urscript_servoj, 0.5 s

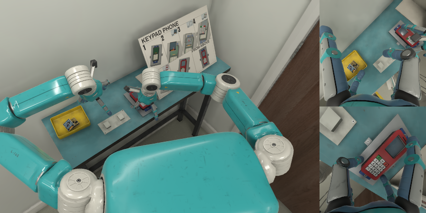R joints 82 18 -62 89 -113 93 -33, 464 37 28, 20 9 -98, 44 -90 0, 57, tips 0 -35 123, 88 0 115, 0 35 123, -88 0 115. L joints 78 70 -45 130 -99 95 12, 440 231 175, 47 -5 -88, 38 -89 26, 60, tips 0 37 118, 96 0 109, 0 -36 117, -95 0 110. Torso joints 342. Base. Camera -126 124 855, 56 -15 -82, -20 -98 4
servoj([1.4295, 0.3060, -1.0901, 1.5511, -1.9703, 1.6191, -0.5845]) # right
rq_move(140) # right
set_thumb([0.000, -0.035, 0.123]) # right
set_index([0.088, 0.000, 0.115]) # right
set_middle([0.000, 0.035, 0.123]) # right
set_ring([-0.088, 0.000, 0.115]) # right
servoj([1.3602, 1.2205, -0.7797, 2.2673, -1.7288, 1.6546, 0.2086]) # left
rq_move(134) # left
set_thumb([0.000, 0.037, 0.118]) # left
set_index([0.096, 0.000, 0.109]) # left
set_middle([0.000, -0.036, 0.117]) # left
set_ring([-0.095, 0.000, 0.110]) # left
set_torso([0.342])
set_base([0.000, 0.000, 0.0000])

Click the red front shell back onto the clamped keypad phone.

servoj([1.4809, 0.2692, -1.0719, 1.4234, -1.9331, 1.6192, -0.6569]) # right
rq_move(186) # right
set_thumb([0.000, -0.023, 0.123]) # right
set_index([0.096, 0.000, 0.109]) # right
set_middle([0.000, 0.022, 0.123]) # right
set_ring([-0.096, 0.000, 0.109]) # right
servoj([1.3594, 1.2211, -0.7796, 2.2671, -1.7289, 1.6539, 0.2077]) # left
rq_move(133) # left
set_thumb([0.000, 0.036, 0.117]) # left
set_middle([0.000, -0.037, 0.117]) # left
set_ring([-0.096, 0.000, 0.108]) # left
set_base([0.000, 0.000, 0.0001])
